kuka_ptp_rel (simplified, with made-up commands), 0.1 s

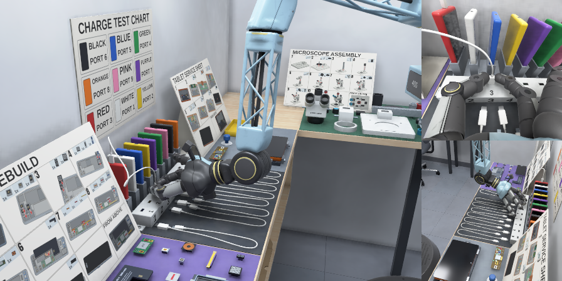R joints -6 69 11 106 32 -68 73, 853 82 61, 88 -27 -38, -27 -96 6, 9, tips 0 -17 174, 30 122 159, 0 16 177, -30 126 155. Torso joints 597. Base. Camera 640 1054 574, 7 -93 -36, -100 -8 1

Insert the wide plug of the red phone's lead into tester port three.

GRIP(16.2)
SET_thumb({thumb_x 0.0, thumb_y -16.3, thumb_z 7.0})
SET_index({index_x 0.0, index_y 1.4, index_z -1.4})
SET_middle({middle_x 0.0, middle_y 21.5, middle_z 10.0})
